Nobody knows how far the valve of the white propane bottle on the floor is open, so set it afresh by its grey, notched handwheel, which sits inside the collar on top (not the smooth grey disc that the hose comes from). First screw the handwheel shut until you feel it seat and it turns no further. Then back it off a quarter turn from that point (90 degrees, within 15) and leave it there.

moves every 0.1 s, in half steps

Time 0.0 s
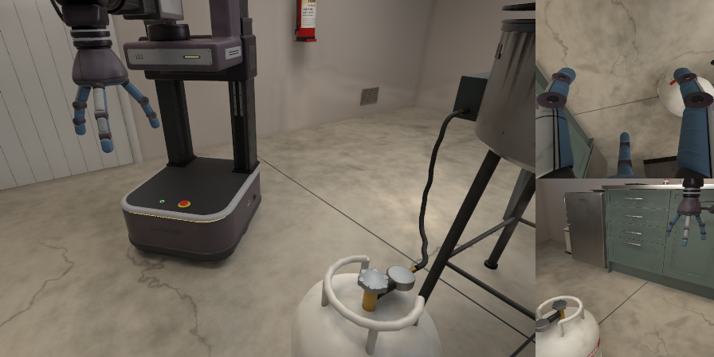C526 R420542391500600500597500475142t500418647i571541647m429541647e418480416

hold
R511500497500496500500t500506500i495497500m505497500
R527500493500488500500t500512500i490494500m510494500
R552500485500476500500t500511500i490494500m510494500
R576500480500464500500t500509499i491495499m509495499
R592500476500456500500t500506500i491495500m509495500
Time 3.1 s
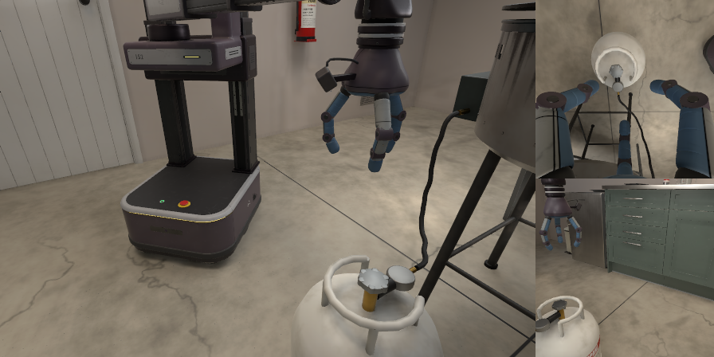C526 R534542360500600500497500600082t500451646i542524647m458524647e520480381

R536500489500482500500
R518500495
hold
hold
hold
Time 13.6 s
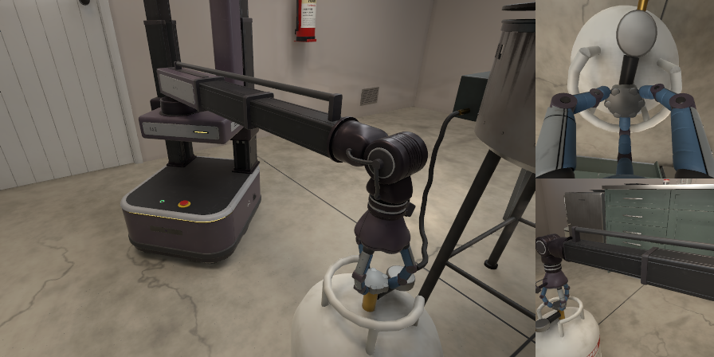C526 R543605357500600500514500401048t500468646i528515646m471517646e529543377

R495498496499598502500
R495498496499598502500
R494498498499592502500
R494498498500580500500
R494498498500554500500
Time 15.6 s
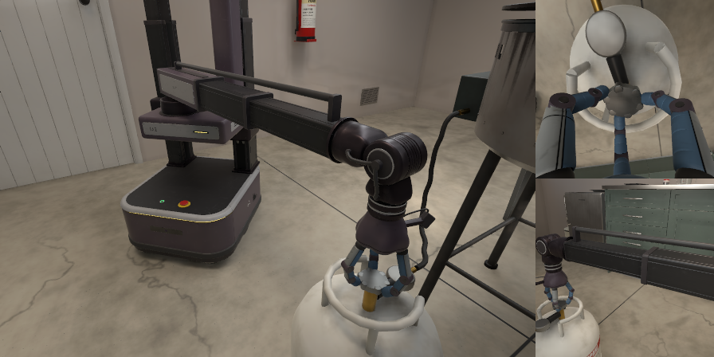C526 R543605356501600500476501403048t500466646i520523645m469508646e528543376

R496498501499484502500i476466478m539486476
R496498501499474502500
R496498501499462502500i476464478m540488477
R498498501499450502500t500533484i476463477m539488477
R498498501499440502500i476463477m539489478
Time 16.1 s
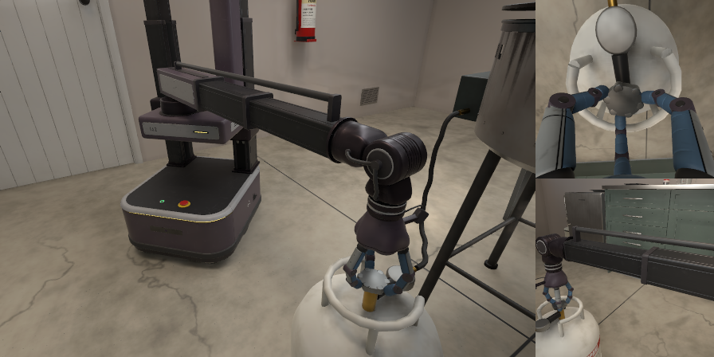C526 R543605356501600500494500400048t500466646i522522645m470509645e528543376

R498498501499428502500i475462476
R498498501500418500500
R498498501500410500500i473462476m537489479
R499498502500404500500t500534484i473462475
R499498502499400502500
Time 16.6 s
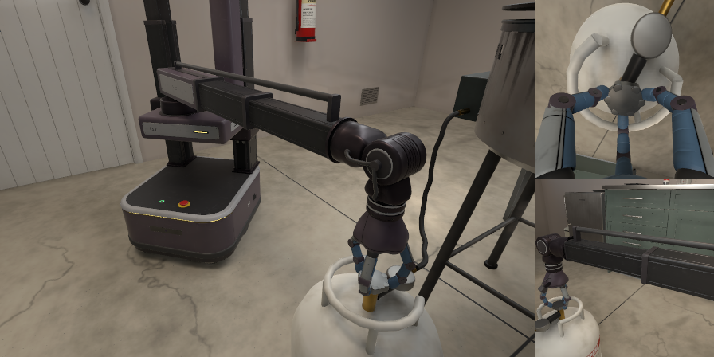C526 R543605356501600500550500413048t500466646i526520646m473512646e528543376

R499498502499400502500t500535483i472461475m535489480
R499498504499406502500
R499498504500420500500
R496498505500446500500i471460474
Rt500534483m533489481
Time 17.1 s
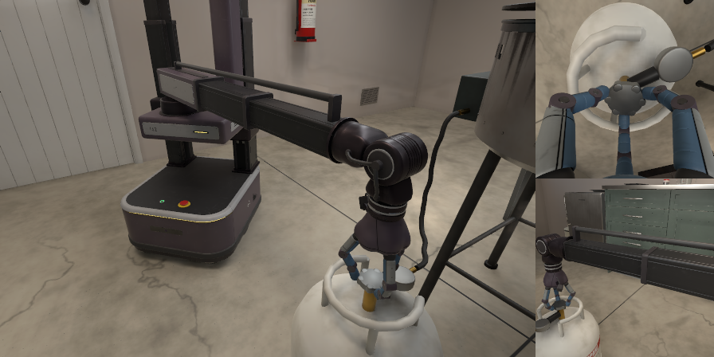C526 R543605355501600500591500458048t500467646i528520646m475514646e528543376

R496498505
hold
R496498505499496502500
hold
Rt500526489i473467480m526491487
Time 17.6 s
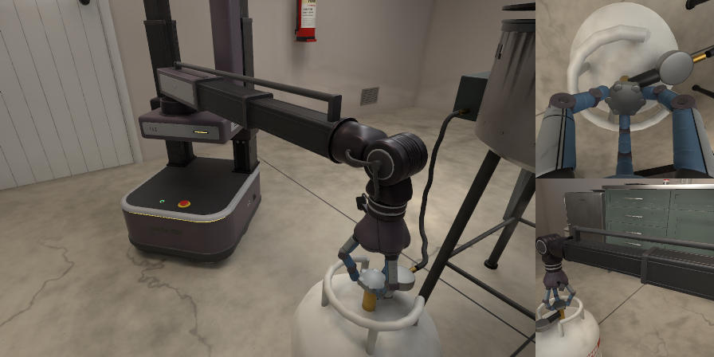C526 R543605355501600500592500462048t500467645i528520646m475514646e528543376

Rt500509498i490490497m509497497
Rt500499500i500500501m499500500
Rt500499500i501500500m499500500
Rt500498500i502499500m499500500
Rt500497500i502499500m500500499
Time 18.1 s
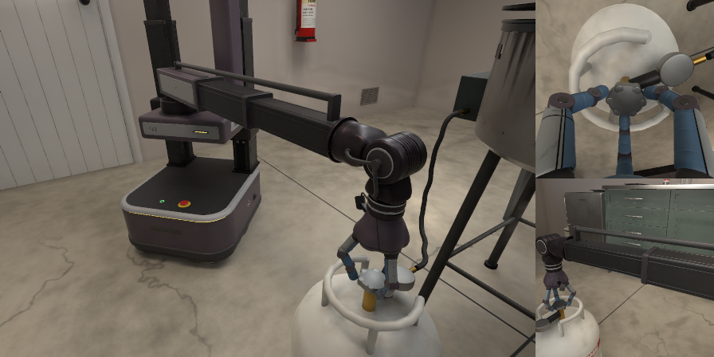C526 R543605356500600500593500463054t500466646i530522647m471516646e528543376

Rt500494500i505500499m495503499
Rt500490501i510502500m488507500
Rt500492501i509502500m488507500
Ri505501500m493504500
Rm498501500
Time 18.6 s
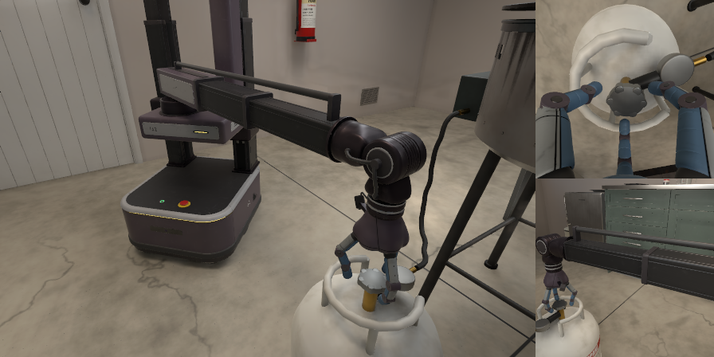C526 R542605356500600500593500463075t500455647i539523647m460523646e528543376

hold
hold
hold
R500496500
R500486500e500488500
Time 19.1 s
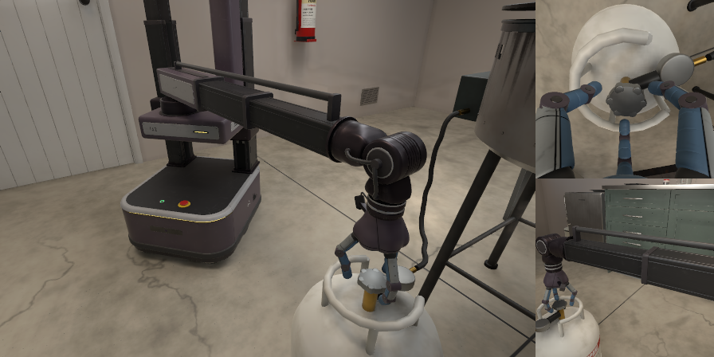C526 R542605356500600500593500463075t500455647i539523646m460523646e528543376

R500472500e500472500
R500456500e500458500
R500442500e500448500
R500430500e500444500
R500430500e500444500
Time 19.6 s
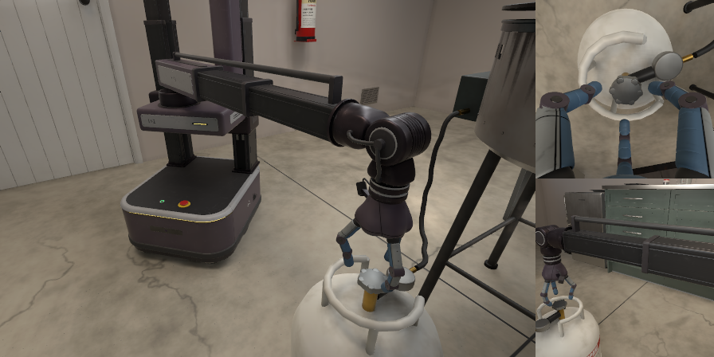C526 R542596356500600500593500463075t500455647i539523646m460523646e528535376

R500430500e500444500
R500432500e500444500
R500430500e500444500
R500430500e499444502
R500430500e499444502
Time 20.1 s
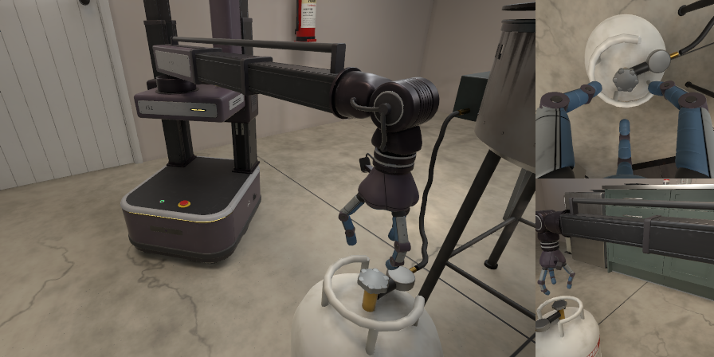C526 R543584356500600500593500463075t500455647i539523646m460523646e528522376

R500430500e499444502
R500432500e499444502
R500434500e499444502
R500442500e499444502
R500458500e499458502
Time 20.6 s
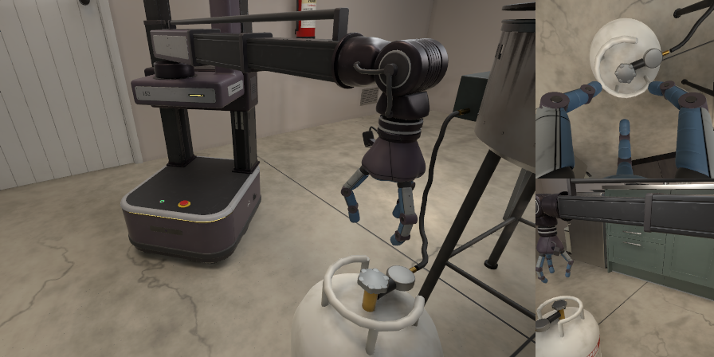C526 R543571356500600500593500463075t500455647i539523646m460523646e528510376

R500476500
hold
hold
hold
hold
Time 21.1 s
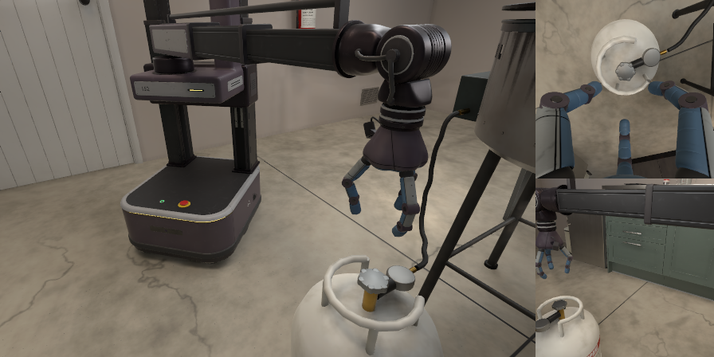C526 R543568356500600500593500463075t500455647i539523646m460523646e528507376

hold
hold
hold
hold
hold
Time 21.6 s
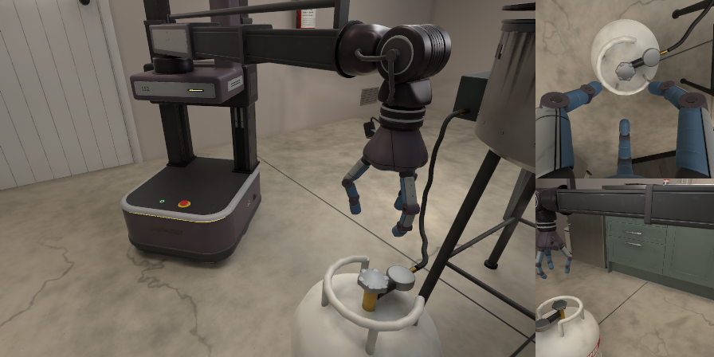C526 R543568356500600500593500463075t500455647i539523646m460523646e528507376

hold
hold
hold
hold
hold
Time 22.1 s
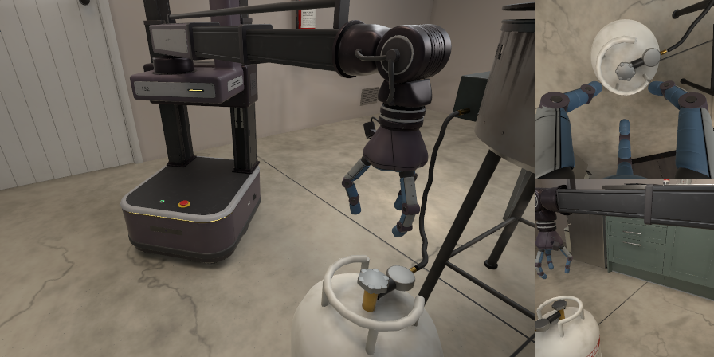C526 R543568356500600500593500463075t500455647i539523646m460523646e528507376

done
